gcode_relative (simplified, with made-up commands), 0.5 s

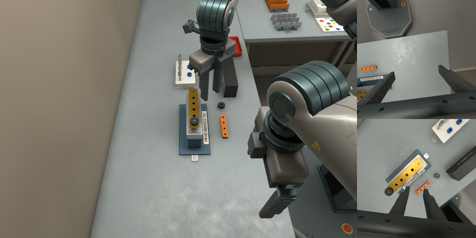R 582 -43 183, -1 0 -100, -78 -63 1, 40. L 504 274 247, 0 0 -100, 0 100 0, 128. Base. Camera 647 477 729, 5 -61 -79, -100 -1 -5

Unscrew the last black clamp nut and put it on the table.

T1 G91 G1 X38.8 Y59.4 Z-29.7 A0.0 B0.0 C-40.3 S39.7
T2 G91 G1 X0.2 Y0.5 Z-0.2
